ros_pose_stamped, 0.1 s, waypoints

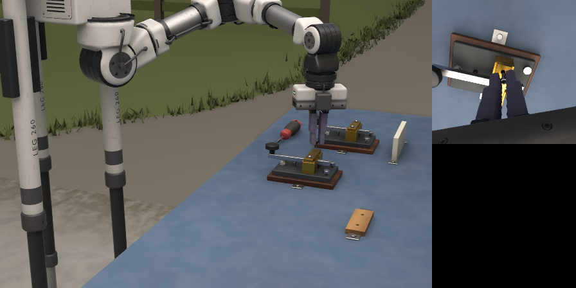R 710 139 937, 0 0 -100, 83 56 0, 8. Base. Camera 1183 -1183 1375, -46 83 -31, 87 49 0
pose: {position: {x: 0.7100, y: 0.1394, z: 0.9374}, orientation: {x: -0.468, y: -0.884, z: 0.000, w: 0.002}}
gripper: {position: 0.0077}
base: {forward: 0.0000, left: 0.0000, turn_left: 0.000}

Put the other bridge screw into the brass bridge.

pose: {position: {x: 0.7100, y: 0.1394, z: 0.9274}, orientation: {x: -0.468, y: -0.884, z: 0.000, w: 0.002}}
gripper: {position: 0.0004}
base: {forward: -0.0002, left: 0.0000, turn_left: 0.000}
